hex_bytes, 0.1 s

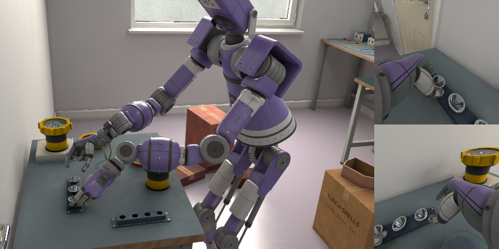R -360 746 1275, -23 74 -63, -94 1 35, 32, tips 15 14 125, 15 79 125, 6 43 74, -10 40 66. L -319 767 1101, -66 74 10, 15 0 99, 21, tips 15 -21 124, 15 -71 125, 6 -44 74, -10 -41 65. Base. Camera 794, 2 40 92, 100 -6 0

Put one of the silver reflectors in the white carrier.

800800800800800800A9A800800800800800800800800800800800800800800800800800800D157FA7E27FA8078157F58008007EC8008017ED800800800
